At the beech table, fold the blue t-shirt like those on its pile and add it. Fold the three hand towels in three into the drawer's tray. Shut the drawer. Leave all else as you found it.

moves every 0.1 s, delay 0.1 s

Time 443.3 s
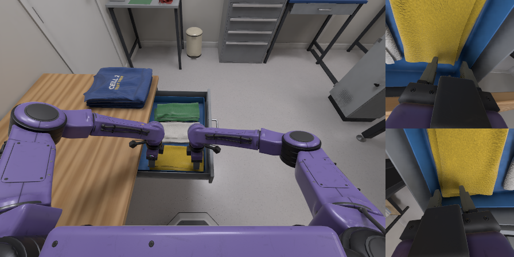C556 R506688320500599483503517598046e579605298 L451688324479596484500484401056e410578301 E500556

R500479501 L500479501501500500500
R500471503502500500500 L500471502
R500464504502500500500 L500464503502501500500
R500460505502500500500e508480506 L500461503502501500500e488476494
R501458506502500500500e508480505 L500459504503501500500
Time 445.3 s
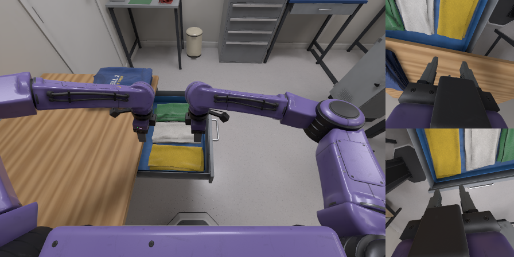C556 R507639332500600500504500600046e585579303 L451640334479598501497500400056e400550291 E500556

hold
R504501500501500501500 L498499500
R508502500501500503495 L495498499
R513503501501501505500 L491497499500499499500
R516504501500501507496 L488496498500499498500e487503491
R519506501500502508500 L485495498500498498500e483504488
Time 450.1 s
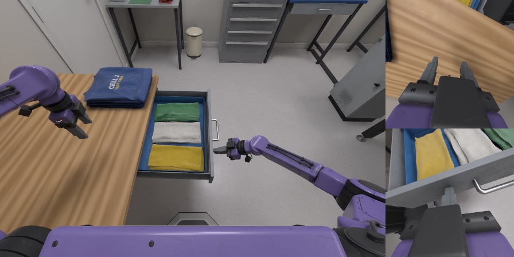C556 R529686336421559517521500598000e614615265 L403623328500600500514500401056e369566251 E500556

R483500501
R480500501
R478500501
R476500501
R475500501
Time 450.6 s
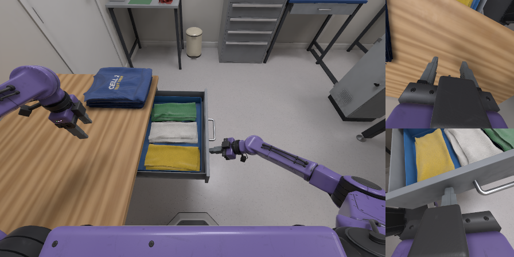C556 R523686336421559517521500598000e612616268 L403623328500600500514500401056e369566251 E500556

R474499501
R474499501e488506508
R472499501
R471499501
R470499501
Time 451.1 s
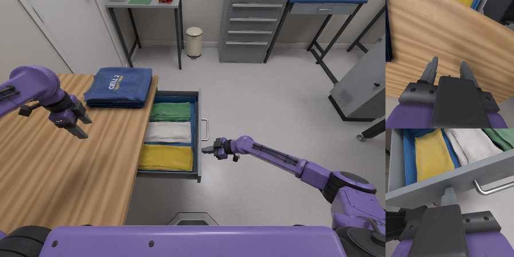C556 R513687337421559517521500598000e608617272 L403623328500600500514500401056e369566251 E500556

R469499501
R468499501
R466499501
R465499501e480506512
R464499501
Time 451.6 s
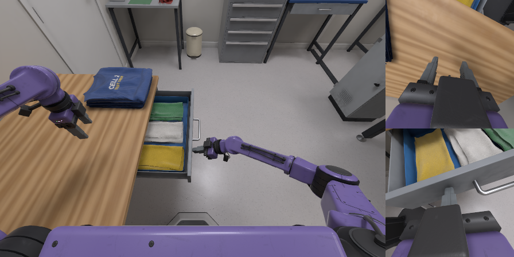C556 R501687337421559517521500598000e601618278 L403623328500600500514500401056e369566251 E500556

R464499500
R464499500
R464499500
R464499500
R464499500e474504510
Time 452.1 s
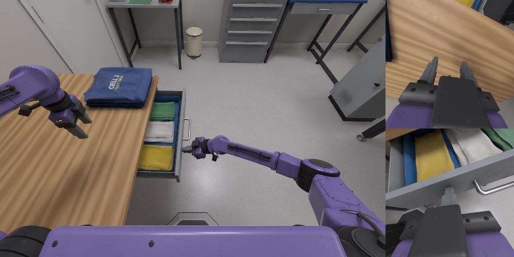C556 R487686338421559517521500598000e593619283 L403623328500600500514500401056e369566251 E500556

R465499501
R465499501
R467499501
R468499500
R469499500
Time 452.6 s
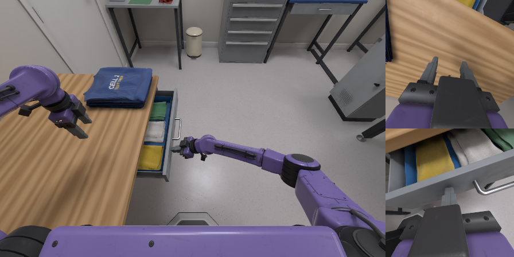C556 R474686338421559517521500598000e582620288 L403623328500600500514500401056e369566251 E500556

R471499500
R473500500e476504502
R475500500
R477500500
R478500500
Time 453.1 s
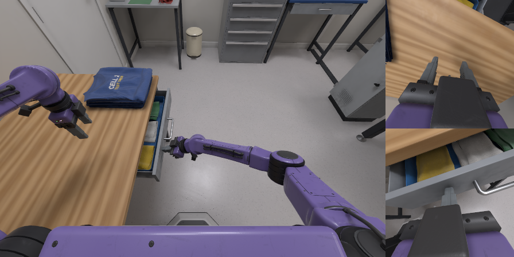C556 R462686338421559517521500598000e572621290 L403623328500600500514500401056e369566251 E500556

R480500500
R481500500
R482500500
R482500500
R483500500
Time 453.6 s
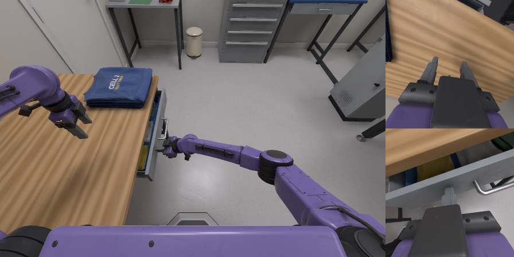C556 R455686339421559517521500598000e564621291 L403623328500600500514500401056e369566251 E500556

R484500500
R485500500
R487500500
R489500500
R491500500e491503496
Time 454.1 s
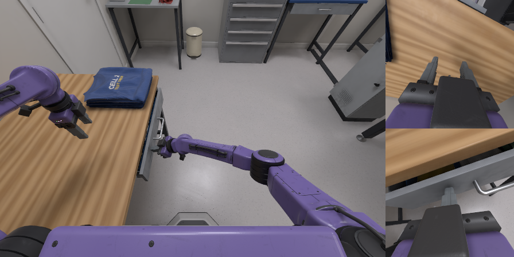C556 R449686339421559517521500598000e558620291 L403623328500600500514500401056e369566251 E500556

R493500500
R494500500
hold
hold
hold
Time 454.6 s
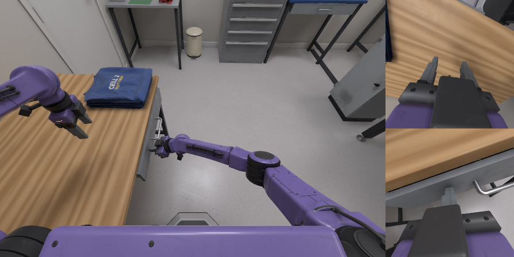C556 R446686339421559517521500598000e555621290 L403623328500600500514500401056e369566251 E500556

hold
R498500499
R497500499
R495500500
R494500500
R493500500
R493500500
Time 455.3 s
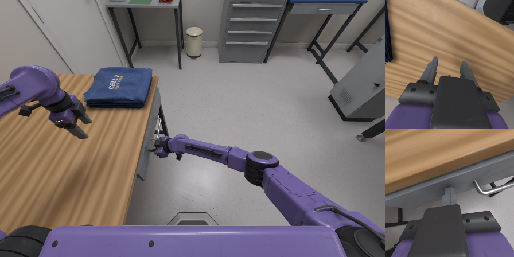C556 R445686339421559517521500598000e554621290 L403623328500600500514500401056e369566251 E500556

R494500500
R494500500
R494500500
R493500500
R493500500
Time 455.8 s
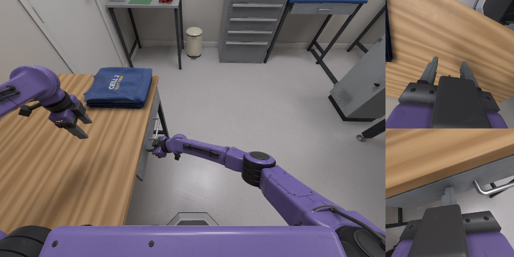C556 R442686339421559517521500598000e552621290 L403623328500600500514500401056e369566251 E500556

R493500500
R494500500
R495500500
hold
hold
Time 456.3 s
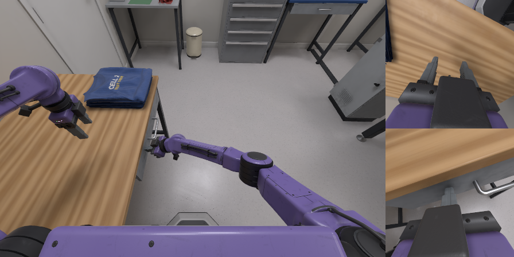C556 R441686339421559517521500598000e549621289 L403623328500600500514500401056e368566251 E500556

hold
R499500500
R503499499500500501510
R508499499500500501507
R512498497
R520498499501500500505
R524497498500500500509e528500504
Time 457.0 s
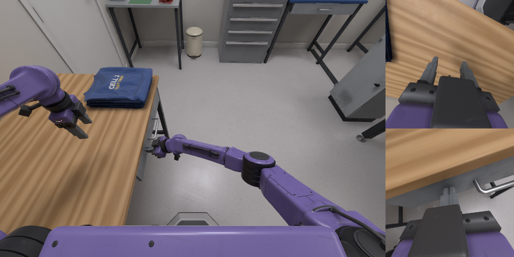C556 R443686339421559517521500598004e553621290 L403623328500600500514500401056e369566251 E500556

R529497497e533499503
R533495496500500499506e537498503
R537493496500500498500
R540490495499499495508
R543486494498498492500
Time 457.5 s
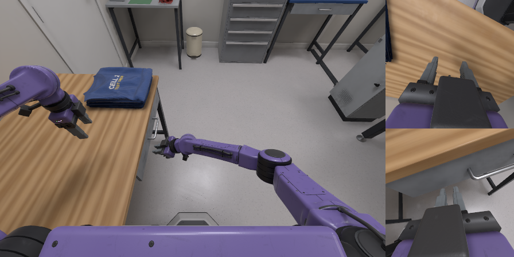C556 R454685338421559517521500598019e566620291 L403623328500600500514500401056e369566251 E500556

R546482493498497488509e542474510
R549477491497497486500e543470508
R551472490497497485509e542467507
R552468489497496485500e541463505
R552466489497496484508e538462503
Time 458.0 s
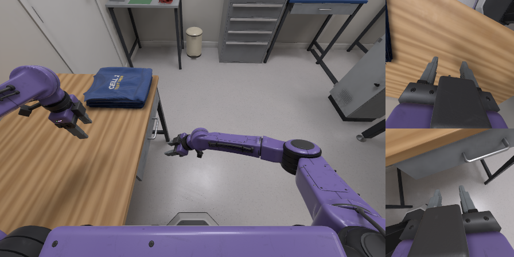C556 R473677335430571513518499598045e583610295 L403623328500600500514500401056e369566251 E500556

R549466490497496484500
R546467490497496483507
R542468490498496483500
R540467490498495482507e517464502
R538467489498495481500e512466502
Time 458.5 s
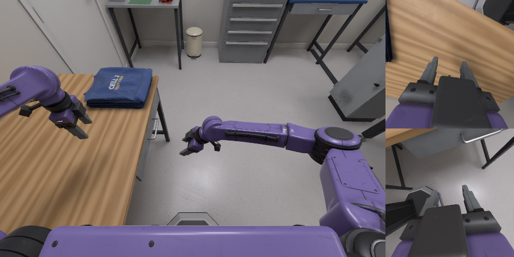C556 R492664331447584508514499599060e596595296 L403623328500600500514500401056e369566251 E500556

R536467489498495481506
R532468490498495482500
R528470491498496483504
R524473492498496485500
R520477493498497487503
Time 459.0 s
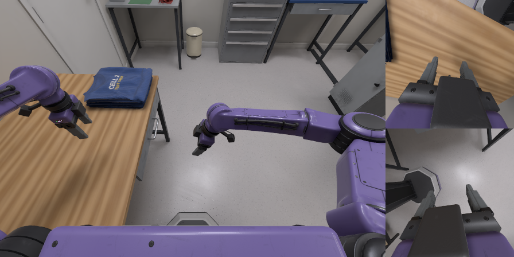C556 R505652327466594504508498600077e600581296 L403623328500600500514500401056e369566251 E500556

R516481493498497489500
R513484495499498492500
R508489497499498494500
Re498498501
hold
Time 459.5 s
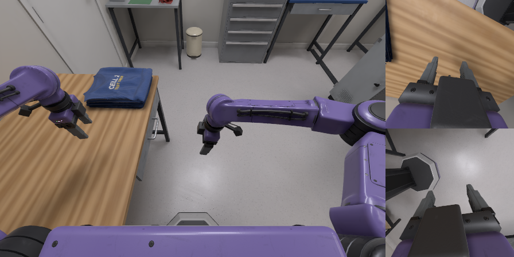C556 R512643324481598501504499600080e601573296 L403623328500600500514500401056e369566251 E500556

hold
hold
hold
hold
hold
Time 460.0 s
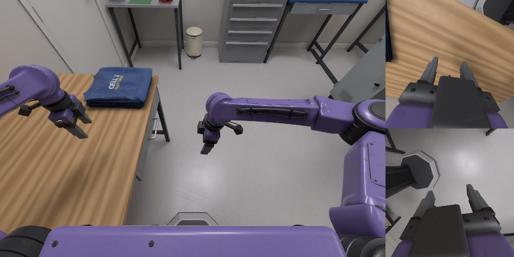C556 R513642324483599501503500600080e600573297 L403623328500600500514500401056e369566251 E500556

hold
hold
hold
hold
hold
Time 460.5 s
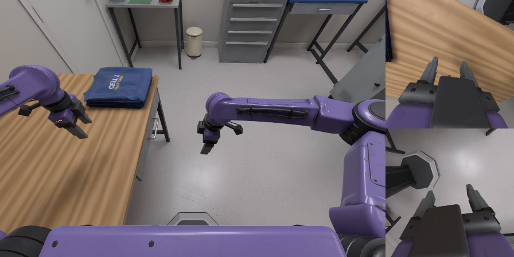C556 R513642324483599501503500600080e600573297 L403623328500600500514500401056e369566251 E500556

done
